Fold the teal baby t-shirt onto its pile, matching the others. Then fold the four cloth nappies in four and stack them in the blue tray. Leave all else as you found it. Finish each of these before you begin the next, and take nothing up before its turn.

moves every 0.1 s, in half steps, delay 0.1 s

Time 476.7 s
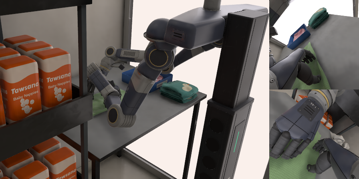C525 R460685608498600498432497427058t515510624i521583625m504583625r488583622l472586609e547632602 L481685589502600503434503425058t514490624i521416625m504416625r487417622l472414609e495654506

hold
hold
Rt500505500i500498500m500499500r500494500l501494500 Lt501495500i500502500m500501500r500505500l500506500
Rt500512499i500494499m500497499 Lt501488499i500506500m500503500
Rt501519498i500491499m500495499l500495500 Lt501480497i499510499m500505499
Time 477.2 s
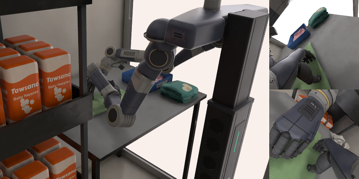C525 R460685608498600498432498427058t515511624i521583625m504583625r488582622l472585610e547632602 L481685589501600502434503425057t515489624i521417625m504417625r487418622l472416609e495654506

Rt501519497i500491499m500494499r500497500l500497500 Lt501479497i499510499m500506499r500503500l500502500
Rt501516498i500492500m500493500r500496500l500496500 Lt502484498i500509499m500506499r500505500l500504500
Rt500506499m500494500r500494500l500494500 Lt501495500m500505500r500507500l500506500
R504504498t500500501r500493500l500494500 Lt500501501i500504500m500504500r500507500l500507500
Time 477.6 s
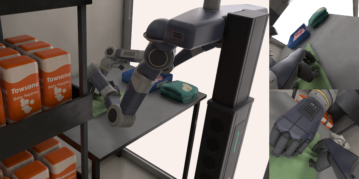C525 R460686608498600498432497427030t516530622i521572624m504577624r488576622l473578609e547632602 L481686590502600503434504425029t516469622i521426624m504423624r487423622l472421609e495654506

Rt499497501m500496500r500494500l500494500 Lt500504502m500503501r500505500l500505500
Rt499496501r500496500 Lt500505502i500501501r500503500l500504500
Rt499494502i500502501m500500501r500500499l500499500 Lt500507502i500499501m500500501r501500500l500499500
Rt499490502i500505501m500503501r500505500l500505500 Lt500512502i500496501m500497501r500495500l500495500
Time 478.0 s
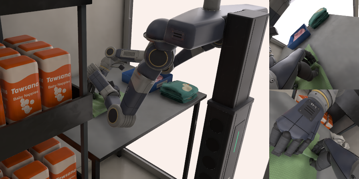C525 R460686608498600498432497427025t516531622i521569625m504572624r488569622l473571609e547632602 L481686590502600504434504425024t515468622i521430625m504427625r487431622l472429609e495654506

Rt499487502i500507501m500505501r500508500l500508500 Lt500514502i500494501m500496501r500492500l500492500
Rt500487501i500506500r500507500l500507500 Lt500514502i501494500m500496500
Rt500488501m500504500 Lt500514502i501495500m500497500
Rt500490501 Lt500514502m500498500
